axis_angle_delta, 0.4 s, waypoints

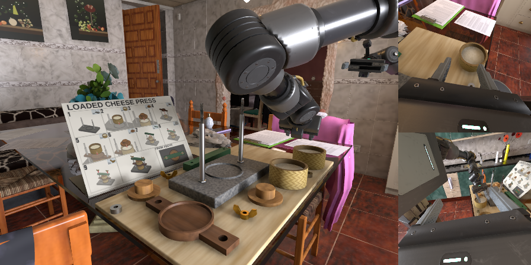R 360 -97 371, -35 93 -10, 93 36 10, 110. L 377 196 150, 48 -67 -56, -84 -53 -9, 62. Base. Camera -129 855 337, 86 -46 -23, -48 -88 -1

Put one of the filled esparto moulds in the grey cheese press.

right position: 0.0 0.0 0.0; rotation: 0.97 -0.24 0.09 0.1
left position: 1.6 -7.7 -2.4; rotation: 0.19 0.93 -0.31 7.2
